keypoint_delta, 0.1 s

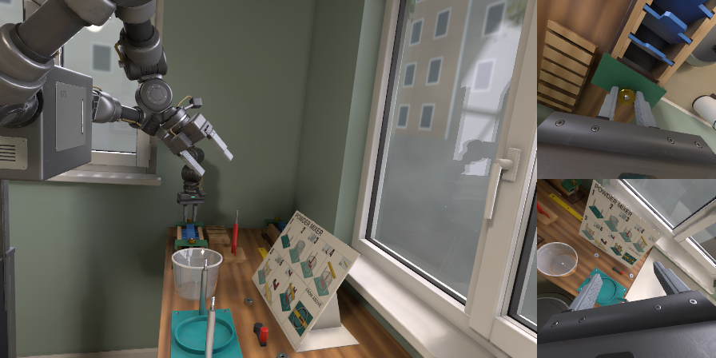R -126 118 869, 65 71 28, 74 -50 -46, 90. L -313 470 1542, 1 100 0, -85 1 -53, 29. Base. Camera 580, 2 16 99, 100 -10 0

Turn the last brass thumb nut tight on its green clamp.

R500500500 L499499500492501494509500505 B500500500
